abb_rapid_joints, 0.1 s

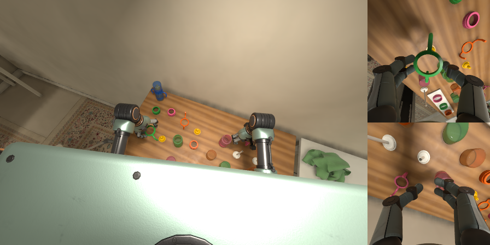R joints -6 6 104 6 -97 -101, 385 -259 141, 0 0 -100, -22 98 0, 22, tips 0 -20 145, 12 19 147, -12 18 147. L joints -13 3 115 10 -96 135, 371 227 172, 11 -13 -99, 66 -73 17, 53, tips 0 35 145, 12 -35 146, -12 -35 146. Torso joints 930. Base. Camera 115 17 874, 42 5 -91, 12 -99 1
T_ROB_R: MoveAbsJ [-6.1,5.8,103.5,6.0,-97.5,-101.4], vmax, fine, tool0;
T_ROB_R: g_MoveTo 21.7;
T_ROB_R: Set_thumb [0.0,-20.1,145.4];
T_ROB_R: Set_index [11.5,18.9,146.6];
T_ROB_R: Set_middle [-11.5,18.5,146.8];
T_ROB_L: MoveAbsJ [-12.7,3.5,115.4,10.5,-96.1,134.6], vmax, fine, tool0;
T_ROB_L: g_MoveTo 52.7;
T_ROB_L: Set_thumb [0.0,35.2,145.3];
T_ROB_L: Set_index [11.5,-34.5,146.2];
T_ROB_L: Set_middle [-11.5,-34.8,146.3];
Set_torso [930.5];
Set_base [0.0,0.0,0.0];

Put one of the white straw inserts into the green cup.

T_ROB_R: MoveAbsJ [-6.4,7.3,103.5,7.9,-97.0,-101.0], vmax, fine, tool0;
T_ROB_R: Set_thumb [0.0,-20.2,144.8];
T_ROB_R: Set_index [11.5,18.7,146.9];
T_ROB_R: Set_middle [-11.5,18.8,146.9];
T_ROB_L: MoveAbsJ [-13.3,1.4,116.2,7.9,-96.2,133.6], vmax, fine, tool0;
T_ROB_L: g_MoveTo 37.8;
T_ROB_L: Set_thumb [0.0,21.5,142.9];
T_ROB_L: Set_index [11.5,-23.9,144.4];
T_ROB_L: Set_middle [-11.5,-24.1,144.4];
Set_base [-8.6,-34.9,-2.8];
